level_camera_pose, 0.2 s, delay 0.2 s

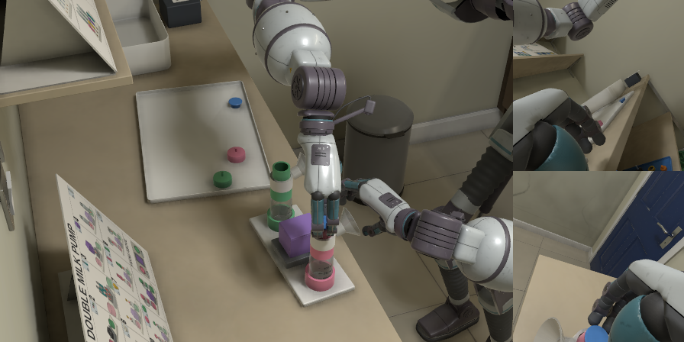R 117 1027 1102, 1 100 0, -9 0 -100, 32, tips 21 31 153, 34 83 155, 9 84 155. L 209 1172 1274, -36 81 45, 52 58 -63, 62, tips 22 -16 153, 34 -99 155, 9 -99 155. Base. Camera 1213, -1 64 77, 100 1 0
R529757526501600500491500400032t500500500i500500500m500500500 L552793568464581545552558437062t500500500i500500500m500500500 B500500500

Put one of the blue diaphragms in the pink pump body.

R529757526501600500491500400041t500494500i500506500m500506500 Lt500501500
